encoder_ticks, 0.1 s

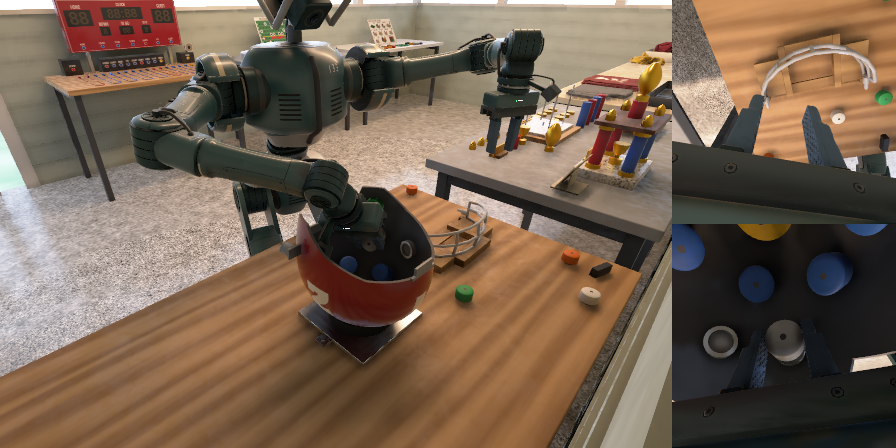R joints 88 33 -97 81 -57 67 -91, 494 -58 135, -19 55 -81, -79 -57 -21, 34. L joints 110 58 -96 97 -78 99 30, 465 308 264, 1 -1 -100, -16 -99 1, 40. Torso joints 321. Base. Camera 1020 -420 556, -75 41 -51, 48 88 0
3052,2425,945,2973,1404,2805,1018,34,3300,2707,957,3146,1159,3175,2388,40,321,0,0,2048

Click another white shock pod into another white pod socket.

3050,2418,947,2978,1405,2803,1023,0,3300,2707,957,3147,1159,3175,2388,40,321,0,0,2048
